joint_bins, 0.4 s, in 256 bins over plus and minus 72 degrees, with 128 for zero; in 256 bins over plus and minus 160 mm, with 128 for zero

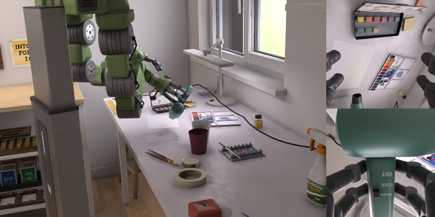R joints -54 8 24 83 68 137 72, 493 20 152, 63 -55 -56, 27 82 -50, 29, tips 19 -22 146, 18 23 146, -18 23 146, -18 -22 146. L joints 37 -3 62 70 149 151 -89, 517 381 208, 43 -27 -86, 89 -3 45, 109, tips 19 63 147, 18 -62 147, -18 -63 146, -18 63 147. Torso joints 652. Base. Camera -527 -1574 649, 48 84 -27, 86 -51 -5

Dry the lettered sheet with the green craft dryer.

127 134 126 122 129 127 131 29 128 128 128 128 128 128 128 128 128 128 128 128 128 128 128 128 128 128 128 220 128 128 128 128 128 128 128 128 128 128 128 128 128 128 128 128
